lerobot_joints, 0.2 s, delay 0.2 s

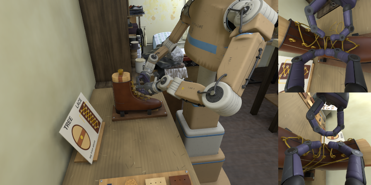R joints 21 26 -53 82 -22 14 51, 398 2 172, 35 92 -19, 48 0 88, 15, tips 0 -16 130, 0 16 131. L joints 33 35 -76 106 -3 -29 92, 404 28 168, 54 -66 -52, -78 -16 -61, 0, tips 0 8 130, 0 -6 131. Torso joints 668. Base. Camera 447 828 642, -4 -86 -51, -100 8 -5
{"right_j1.pos": 20.9, "right_j2.pos": 25.6, "right_j3.pos": -52.7, "right_j4.pos": 82.4, "right_j5.pos": -22.5, "right_j6.pos": 14.0, "right_j7.pos": 50.8, "right_grip.pos": 12, "right_thumb_x.pos": 0.0, "right_thumb_y.pos": -15.9, "right_thumb_z.pos": 130.1, "right_index_x.pos": 0.0, "right_index_y.pos": 15.5, "right_index_z.pos": 130.8, "left_j1.pos": 33.0, "left_j2.pos": 34.9, "left_j3.pos": -76.4, "left_j4.pos": 106.1, "left_j5.pos": -3.4, "left_j6.pos": -28.7, "left_j7.pos": 92.0, "left_grip.pos": 0, "left_thumb_x.pos": 0.0, "left_thumb_y.pos": 7.9, "left_thumb_z.pos": 129.9, "left_index_x.pos": 0.0, "left_index_y.pos": -6.4, "left_index_z.pos": 130.7, "t1.pos": 667.7, "forward.pos": 0.0, "left.pos": 0.0, "turn_left.pos": 0.0}

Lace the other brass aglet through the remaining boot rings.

{"right_j1.pos": 27.1, "right_j2.pos": 20.7, "right_j3.pos": -55.9, "right_j4.pos": 70.7, "right_j5.pos": -27.0, "right_j6.pos": 23.6, "right_j7.pos": 49.3, "right_grip.pos": 11, "right_thumb_x.pos": 0.0, "right_thumb_y.pos": -15.2, "right_thumb_z.pos": 130.3, "right_index_x.pos": 0.0, "right_index_y.pos": 15.6, "right_index_z.pos": 130.7, "left_j1.pos": 34.0, "left_j2.pos": 36.1, "left_j3.pos": -74.8, "left_j4.pos": 107.6, "left_j5.pos": -9.0, "left_j6.pos": -29.2, "left_j7.pos": 99.5, "left_grip.pos": 0, "left_thumb_x.pos": 0.0, "left_thumb_y.pos": 0.0, "left_thumb_z.pos": 124.8, "left_index_x.pos": 0.0, "left_index_y.pos": 5.2, "left_index_z.pos": 123.1, "t1.pos": 667.6, "forward.pos": 0.0, "left.pos": -0.1, "turn_left.pos": 0.0}
